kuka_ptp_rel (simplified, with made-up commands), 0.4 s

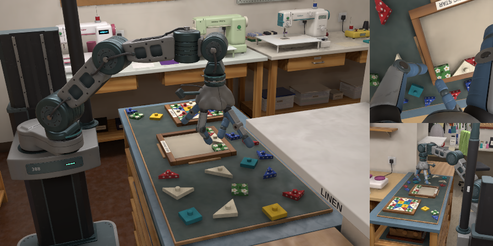R joints -35 -27 41 52 -4 88 -53, 422 523 79, 0 0 -100, -49 87 0, 31, tips 0 -25 157, 124 0 138, 0 25 158, -124 0 138. Torso joints 498. Base. Camera 1373 184 547, -89 23 -39, 27 96 -4

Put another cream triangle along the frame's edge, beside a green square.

PTP_REL {A1 -1.13, A2 7.82, A3 9.51, A4 -14.93, A5 3.63, A6 5.65, A7 -24.54}
GRIP(30.6)
SET_torso({t1 1.6})
